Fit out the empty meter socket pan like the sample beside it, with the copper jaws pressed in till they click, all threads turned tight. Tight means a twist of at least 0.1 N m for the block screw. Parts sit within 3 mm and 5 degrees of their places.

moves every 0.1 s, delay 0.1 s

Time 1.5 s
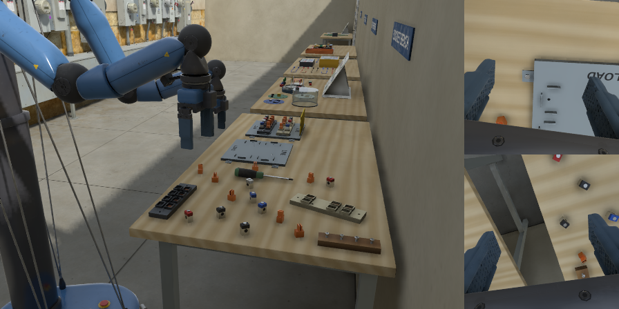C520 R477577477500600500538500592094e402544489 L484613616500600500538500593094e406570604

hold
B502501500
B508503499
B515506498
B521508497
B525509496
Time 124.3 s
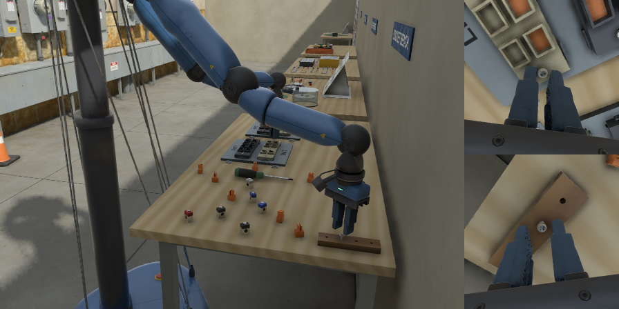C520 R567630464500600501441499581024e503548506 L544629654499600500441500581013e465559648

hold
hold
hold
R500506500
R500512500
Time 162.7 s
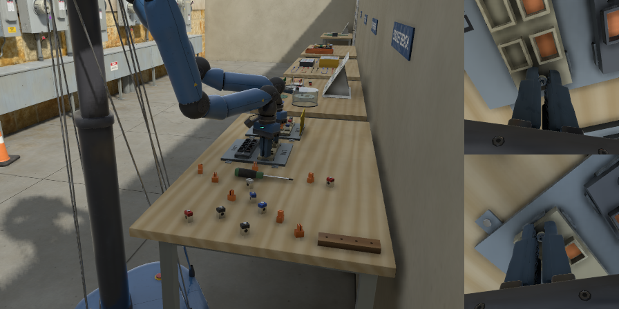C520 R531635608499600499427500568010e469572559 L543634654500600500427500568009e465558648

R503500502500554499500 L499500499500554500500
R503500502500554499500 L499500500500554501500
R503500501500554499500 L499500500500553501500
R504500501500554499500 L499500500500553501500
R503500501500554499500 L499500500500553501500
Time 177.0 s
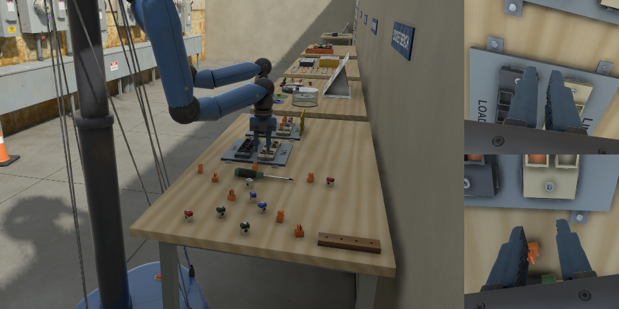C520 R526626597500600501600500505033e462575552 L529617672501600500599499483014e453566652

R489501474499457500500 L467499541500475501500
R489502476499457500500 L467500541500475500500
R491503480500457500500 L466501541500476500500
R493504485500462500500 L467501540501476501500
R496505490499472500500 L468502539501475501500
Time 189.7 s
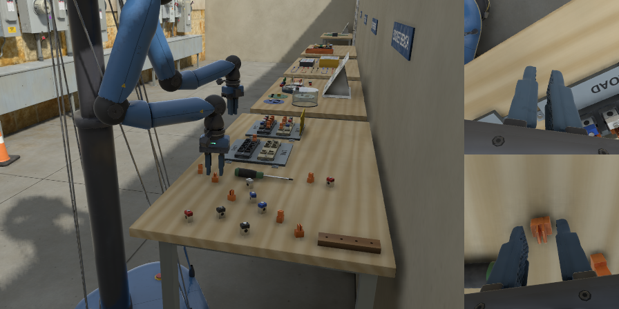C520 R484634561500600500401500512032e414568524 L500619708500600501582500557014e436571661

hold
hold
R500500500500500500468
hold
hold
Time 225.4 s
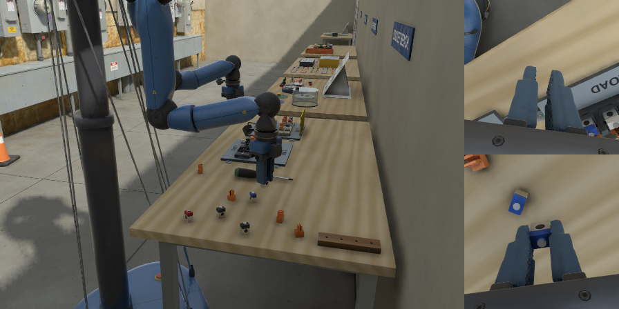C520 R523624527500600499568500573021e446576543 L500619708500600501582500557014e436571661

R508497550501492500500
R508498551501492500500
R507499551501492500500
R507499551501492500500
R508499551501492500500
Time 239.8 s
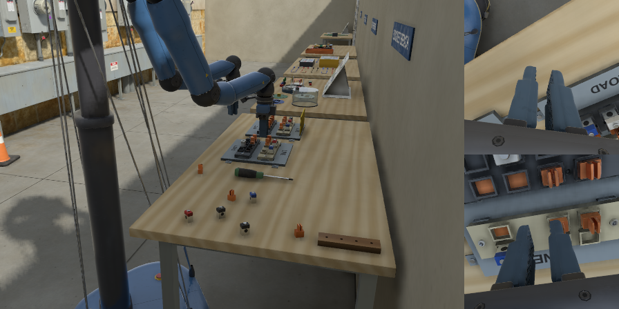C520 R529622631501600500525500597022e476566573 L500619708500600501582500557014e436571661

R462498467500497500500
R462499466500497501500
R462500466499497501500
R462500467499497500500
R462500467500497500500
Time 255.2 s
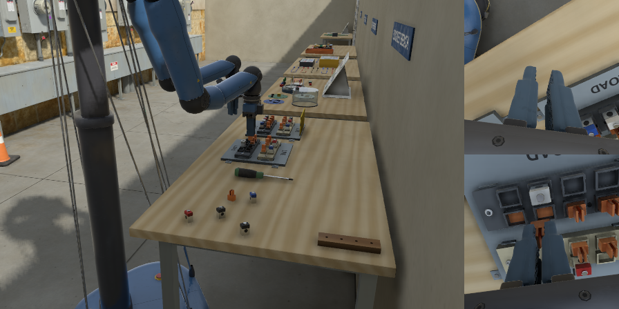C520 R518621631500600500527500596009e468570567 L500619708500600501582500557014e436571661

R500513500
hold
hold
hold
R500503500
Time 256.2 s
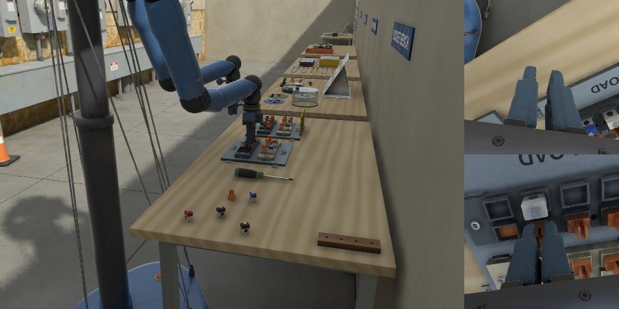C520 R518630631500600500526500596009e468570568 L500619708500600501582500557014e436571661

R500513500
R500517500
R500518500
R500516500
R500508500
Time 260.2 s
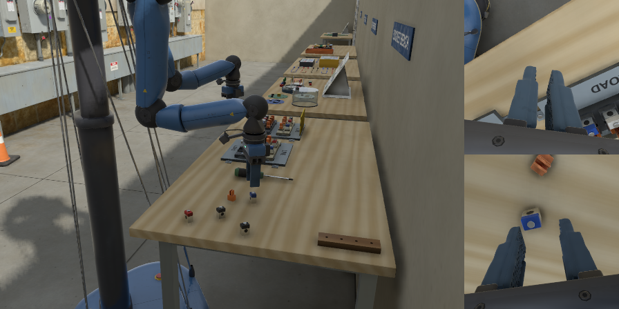C520 R514627525500600501481499598038e437575545 L500619708500600501582500557014e436571661

hold
hold
hold
R500510499500499499500
R500520499500498499500
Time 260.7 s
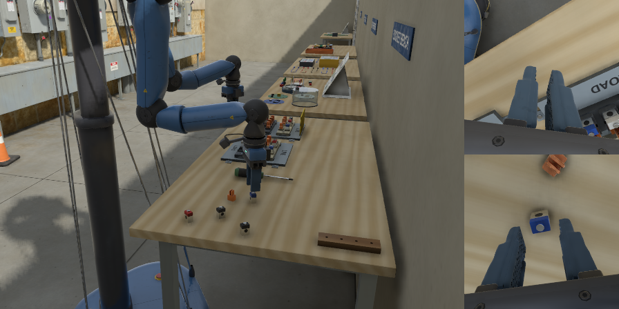C520 R515629523500600500480500598038e438576545 L500619708500600501582500557014e436571661

R499519499
R500512500
R500506500
hold
hold
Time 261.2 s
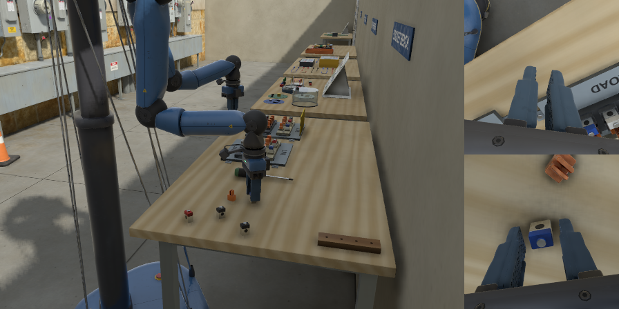C520 R515637523500600500478500598038e437575545 L500619708500600501582500557014e436571661

R499500500500500500462
hold
hold
hold
hold
hold
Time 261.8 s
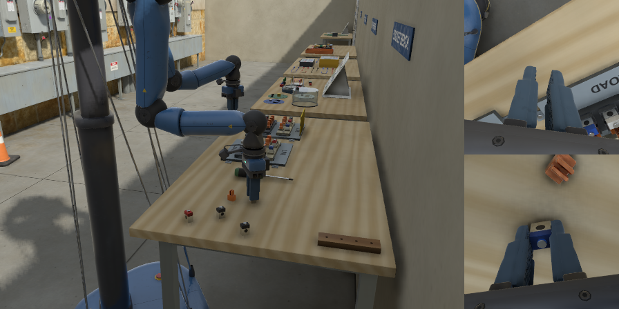C520 R514637523500600500478500598022e437575545 L500619708500600501582500557014e436571661

hold
hold
R500487501
R500476504
R499474516500502500500
R498478531500504500500
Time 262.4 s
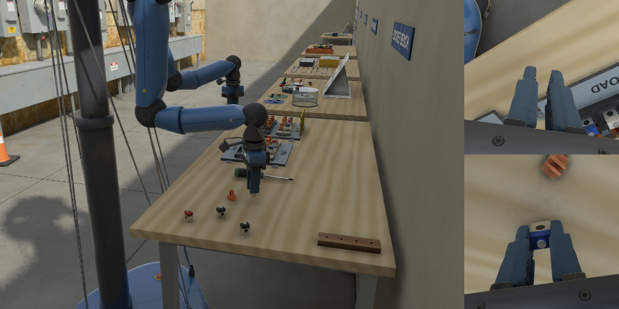C520 R514630525501600500479501598021e437575545 L500619708500600501582500557014e436571661

R497483543501506500500
R496489548501507500500
R496493551501507500500
R496496552501508500500
R497497551501508500500
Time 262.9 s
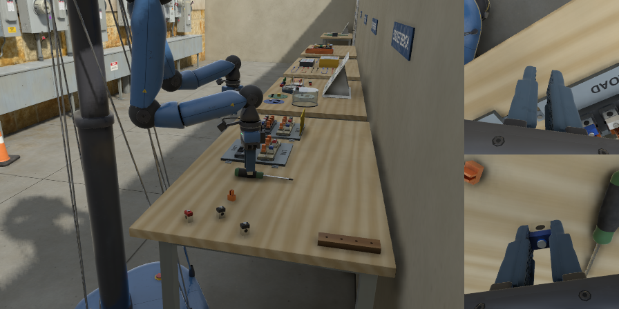C520 R513623549501600499491501600021e433575541 L500619708500600501582500557014e436571661

R497498551501507500500
R497499552501507501500
R497500552501507501500
R496501552501508500500
R496500552501508500500
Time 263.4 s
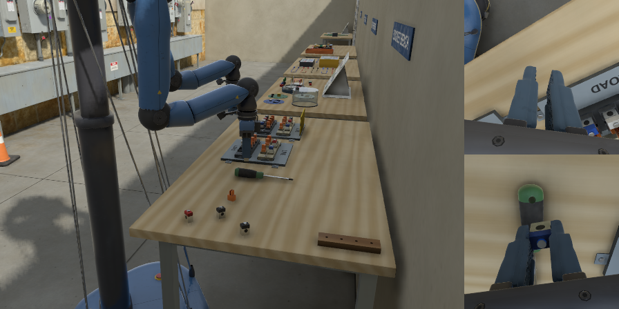C520 R511622577500600499505501600021e441576538 L500619708500600501582500557014e436571661

R497500552501507500500
R497501552501507500500
R497501552501508500500
R497501552501508500500
R497502550501507500500
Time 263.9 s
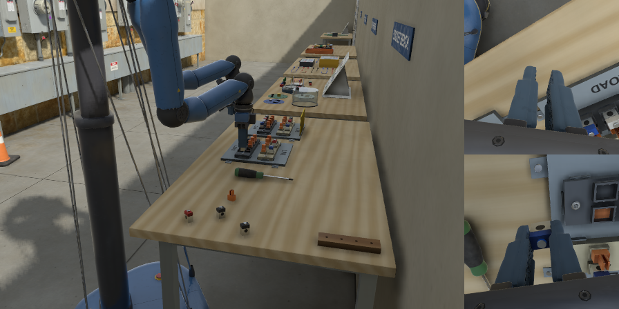C520 R509623606501600499519501598021e453576547 L500619708500600501582500557014e436571661

R497504545501506500500
R498507532
R499509518
R500506507500501500500
hold
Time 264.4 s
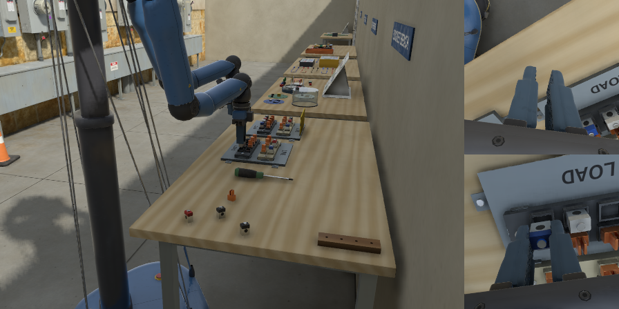C520 R508626623500600500526500597021e460574559 L500619708500600501582500557014e436571661

hold
hold
R500504500
R500507500
R500508500501499501500
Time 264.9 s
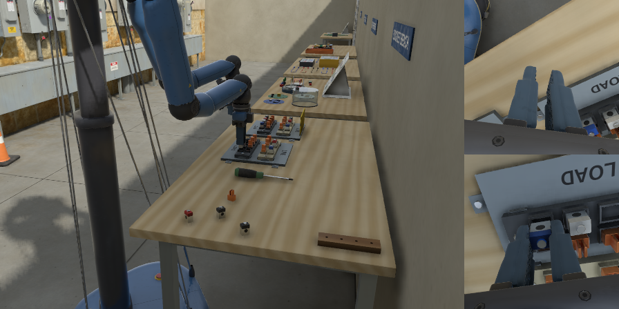C520 R508627623501600500526500596021e460574559 L500619708500600501582500557014e436571661

R500506500
R500505500500500500500
R500505500
R500503500
hold
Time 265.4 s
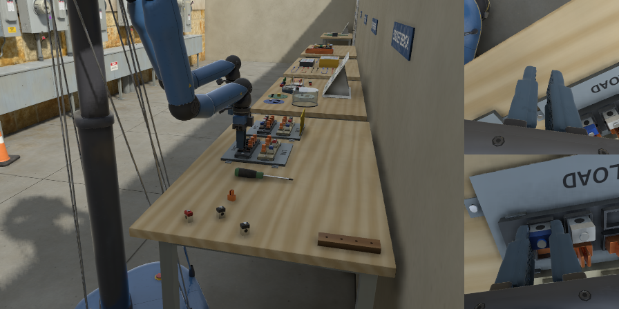C520 R508631623500600500526500597021e460574559 L500619708500600501582500557014e436571661

hold
R500501500500500500510
R500501500500500500508
hold
hold
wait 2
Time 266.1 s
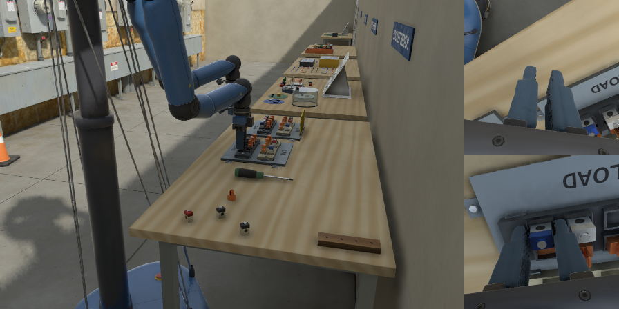C520 R508631623500600500526500597029e460574559 L500619708500600501582500557014e436571661

R500492500
R500480500
R499473500
R499474500
R500481500
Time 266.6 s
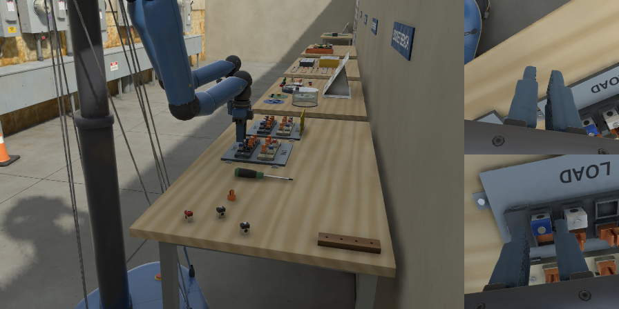C520 R508622623500600500526500597029e461574559 L500619708500600501582500557014e436571661

hold
hold
hold
hold
hold
B501505492
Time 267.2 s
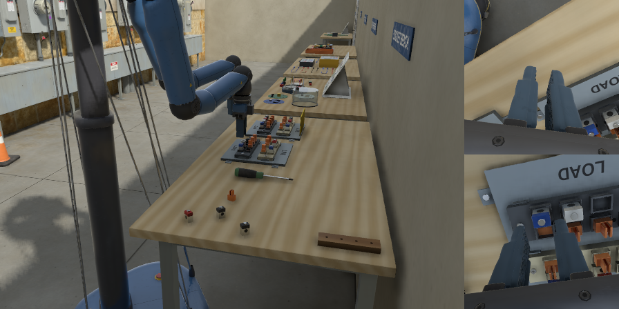C520 R508619623500600500526500597029e461573560 L500619708500600501582500557014e436571661

B503513478
B505522462
B507530449
R500500503 B508536440
B509539434
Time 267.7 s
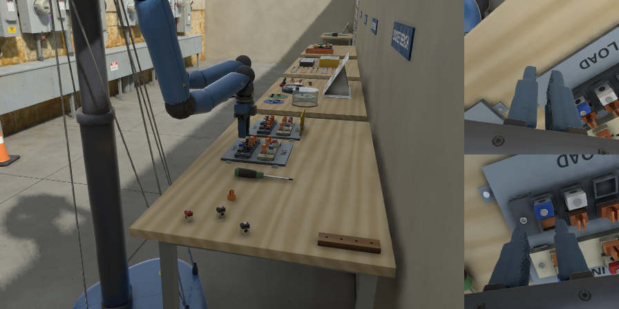C520 R510619621500600500536500593029e457573564 L511619706500600501588499548014e442571667

B510540431
B510538432
B509535438
B507529448
B505522460
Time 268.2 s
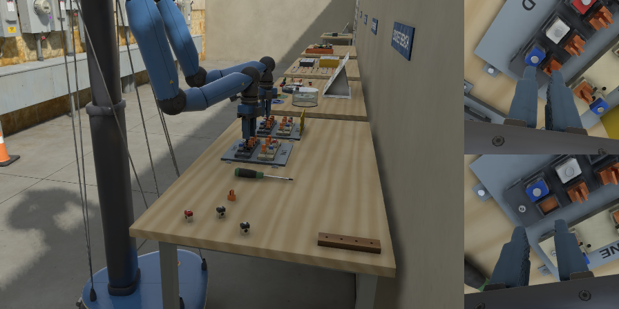C520 R516619617500600500560500580029e449573575 L540619699500600501597500523014e461571678

B503514474
hold
hold
hold
hold
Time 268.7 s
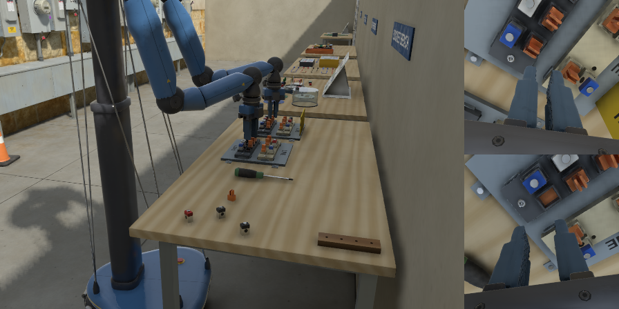C520 R516619615500600500565500576029e447573578 L546619696500600501599500517014e468571681

hold
hold
R498500488500493500503 L501498513500498500500 B500500500
R494500471500485500500 L500496524500495500500
R491500458500478500500 L500498524499494500500
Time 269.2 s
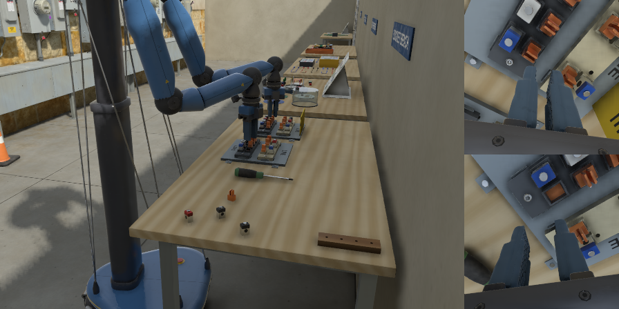C520 R516619611500600500559500581030e446574577 L546619699500600501598500519014e468571681

R490500450500473500500 L500501519499495500500
R489500447500472500500 L500502512500497500500
R490500448499471500500
R490500448499471500500
R490500448499471500500
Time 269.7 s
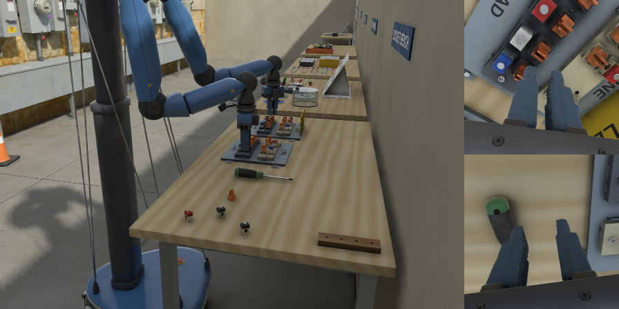C520 R511619587500600500517500599032e434576569 L546619706500600500597500525014e470570684

R490500448499471500500
R490500447499471500500
R490501447499471500500
R490502447499471500500
R490504448499471500500
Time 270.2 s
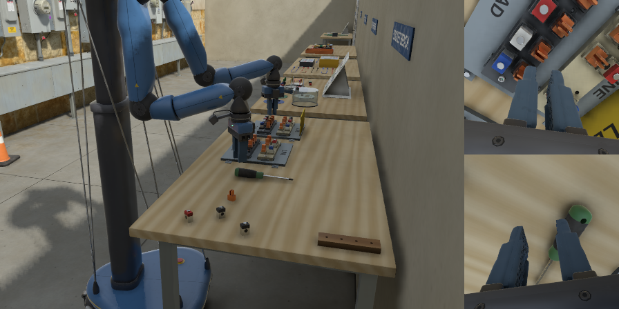C520 R504619555500600500458500591032e427576567 L546619706500600500597500525014e470570684

R490506448499470500500
R491510449499470500500
R492514453499472500500
R494517466499479500500
R497517480499486500500
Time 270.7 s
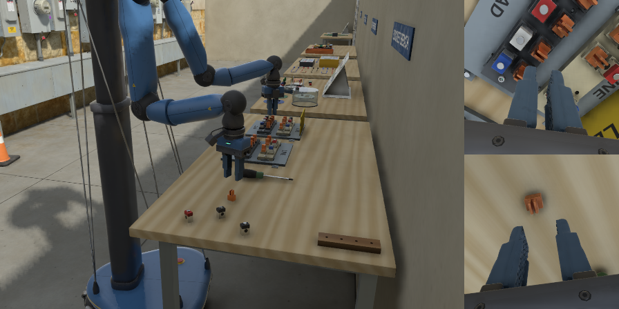C520 R499625529500600501417500556032e429576567 L546619706500600500597500525014e470570684

R499511492499493500500
R500503498499498500500
R500500500
hold
R500501500500501500500
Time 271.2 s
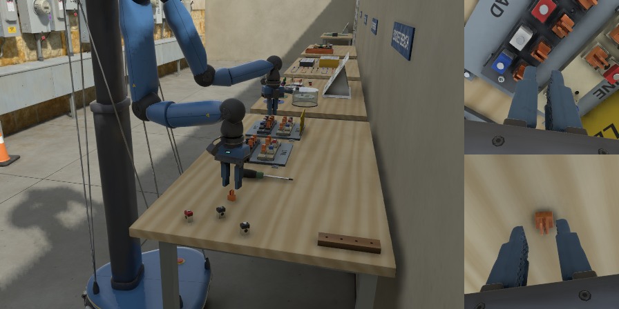C520 R499629526500600500412500548032e430576566 L546619706500600500597500525014e470570684

R499504502500506500500
R499508503500511501500
R499511502500508501500
R500511501
R500511500
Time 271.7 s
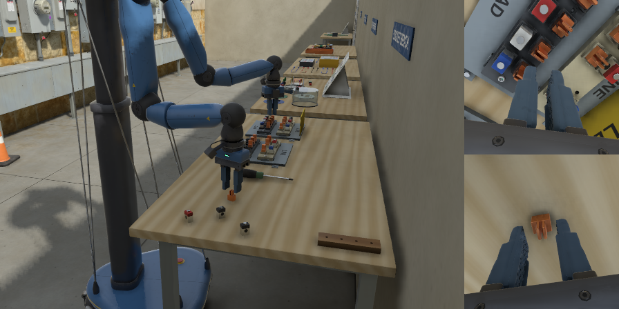C520 R498632527499600500418499557032e429576566 L546619706500600500597500525014e470570684

R499509500
R500505500
hold
hold
R500500500500500500468
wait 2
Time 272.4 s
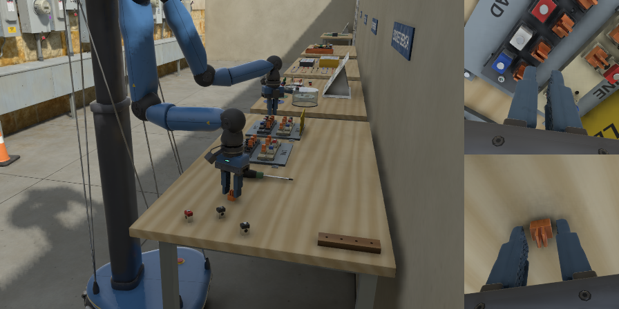C520 R498636527499600500418499558032e429576566 L546619706500600500597500525014e470570684

hold
R499499500
hold
hold
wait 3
R500487500
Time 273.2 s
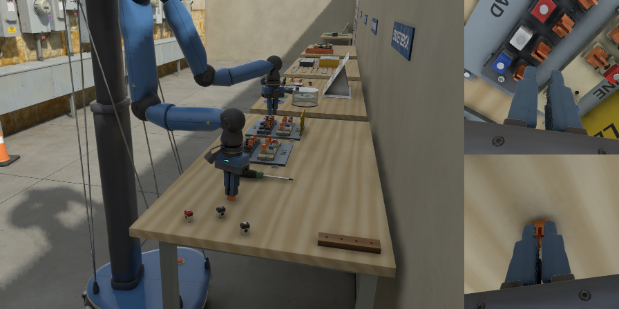C520 R498636527499600500418499558009e429576566 L546619706500600500597500525014e470570684

R501473503500502499500
R503468513500507500500
R504470526500512500500
R506476539500517500500
R508483548501519500500
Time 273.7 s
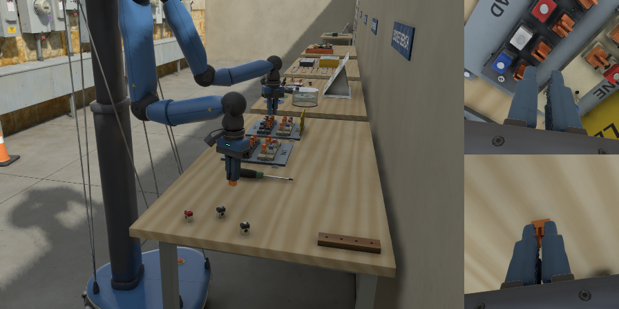C520 R499623532500600499425500566009e428576567 L546619706500600500597500525014e470570684

R509488552501519500500
R509492553501520500500
R509495553501520500500
R509497553501520500500
R510499554501520500500
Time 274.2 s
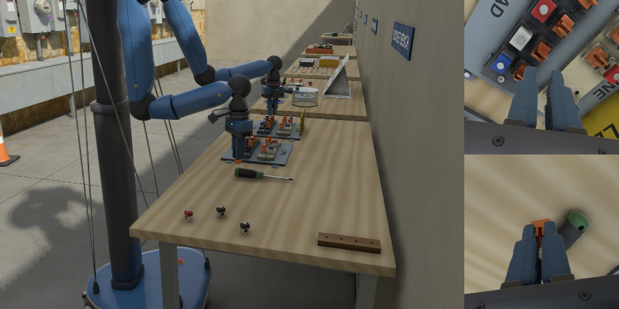C520 R504617560500600499453500589009e427576568 L546619706500600500597500525014e470570684

R510500555501520500500
R509500554501519500500
R510500554501519500500
R510501554501520500500
R510501554501520500500
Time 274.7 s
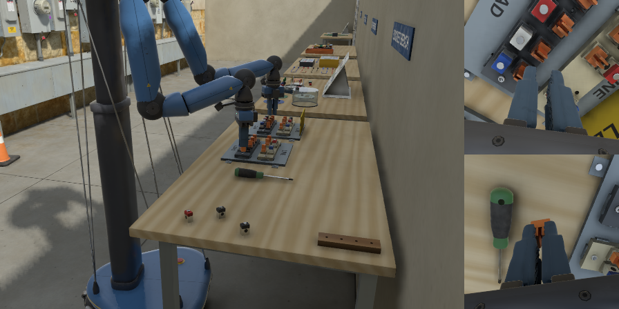C520 R509617590500600500489500599009e434576569 L546619706500600500597500525014e470570684

R509502554501520500500
R509503552501518500500
R508506543500513500500
R506510531500508500500
R503516516
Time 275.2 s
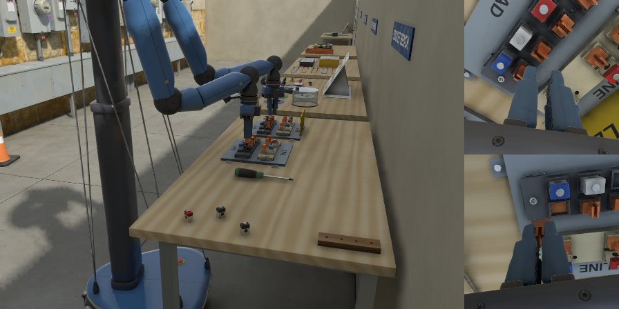C520 R514619617499600499522501597009e446573578 L546619706500600500597500525014e470570684

R501519505501501499500
R500513500
R499504499
hold
hold
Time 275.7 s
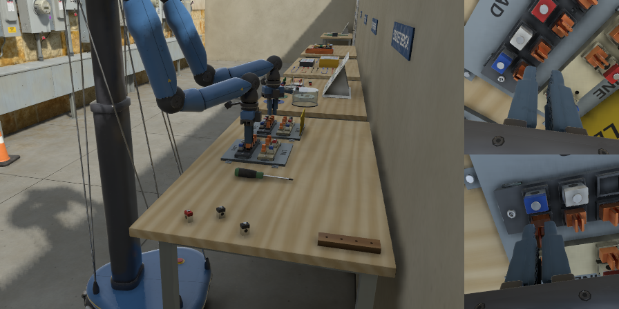C520 R515626621500600500526500597009e447573580 L546619706500600500597500525014e470570684

R500504500
R500508500
R500508500500501501500
R499507500
R500509500500500500500
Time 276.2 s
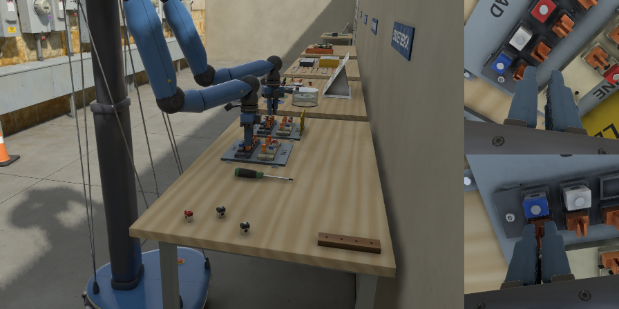C520 R515628621500600500526500597009e447573580 L546619706500600500597500525014e470570684

R500512500
R499513500
R499517500
R499518500
R499516500
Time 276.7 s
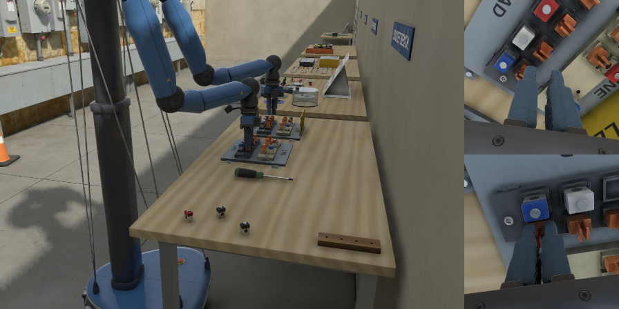C520 R515630621500600500526500596009e448573580 L545619706500600500597500525014e470570684

R499508500
R499499500
R499497500
hold
hold
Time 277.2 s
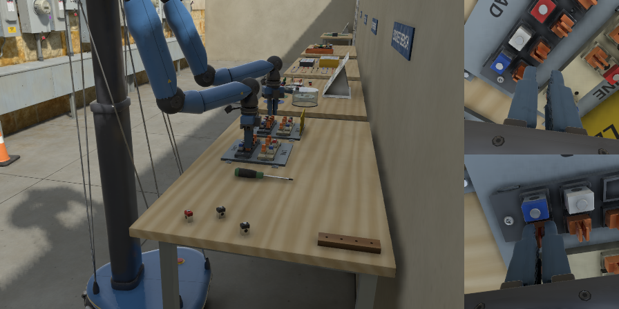C520 R515630621500600500526500596009e447574579 L546619706500600500597500525014e470570684

hold
R500497500500500500511
hold
L499500500
R499498500
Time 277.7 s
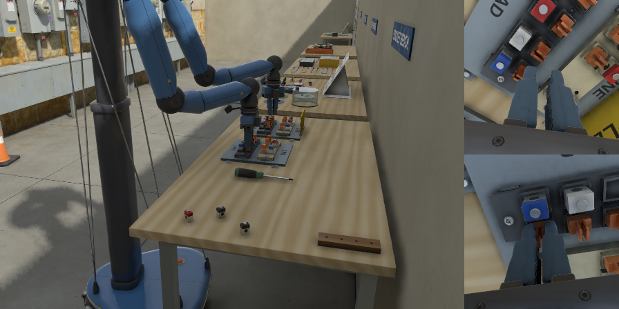C520 R515630621500600500526500596016e447573579 L546619706500600500597500525014e470570684

R499498500
R499490500
R499482497
R497483484500502500500
R494488469500505500518
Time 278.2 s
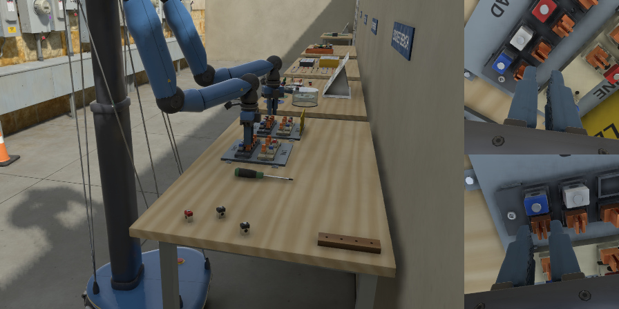C520 R515626621500600500526500596020e447573579 L546619706500600500597500525014e469570684

R492493458500507500500
R490496451500508501500
R490498449500509501500
R490498450500509500500
R490499449499509500500
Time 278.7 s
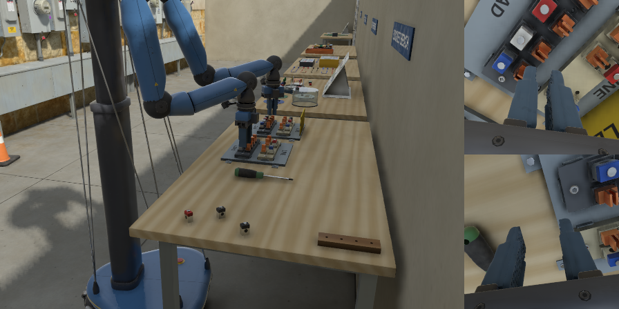C520 R510621598499600501539499592038e437576571 L546619706500600500597500525014e469570684

R490499449499509500500
R491500449499509500500
R491500449499509500500
R490500449499509500500
R490500449499509500500
